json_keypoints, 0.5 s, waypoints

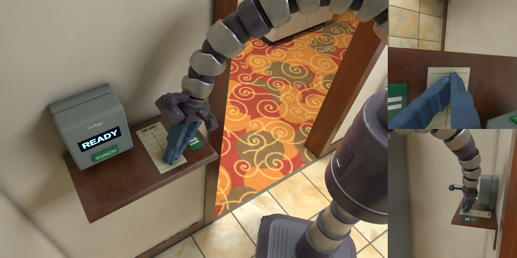R 657 212 1161, 23 42 -88, 41 77 48, 0. Camera 464 687 1899, 16 -62 -77, -97 -24 0
{"arm": {"points": [628.9, 161.4, 1266.5, 652.8, 204.1, 1156.5, 661.1, 219.5, 1166.1]}}

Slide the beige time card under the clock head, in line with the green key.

{"arm": {"points": [638.2, 200.7, 1262.7, 661.4, 242.9, 1152.4, 669.7, 258.4, 1161.9]}}
